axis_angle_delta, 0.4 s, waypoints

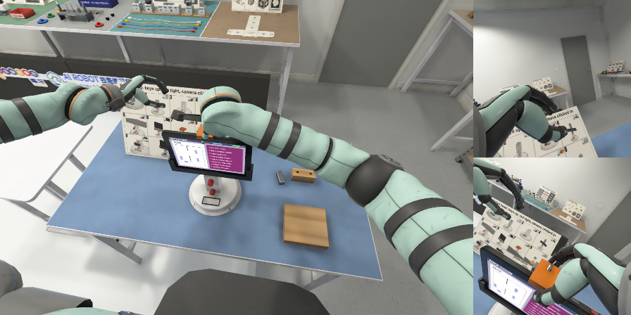R 483 158 320, 3 35 -94, 100 -4 2, 55, tips 13 6 104, 18 73 105, 3 73 105. L 551 298 362, 35 -61 -71, -91 -6 -40, 32, tips 12 -17 104, 17 -61 105, 4 -61 105. Base. Camera 87 15 732, 61 10 -79, 16 -99 0

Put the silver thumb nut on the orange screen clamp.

right position: 0.5 -3.0 5.0; gripper: 6.0; thumb: 0.0 -0.4 0.0; index: 0.0 0.3 0.0; middle: 0.0 0.2 0.0
left position: 0.0 0.0 0.0; rotation: 0.80 -0.34 0.50 0.2; gripper: 3.2; thumb: 0.0 0.1 0.0; index: 0.0 0.0 0.0
base: 0.0 0.0 0.1
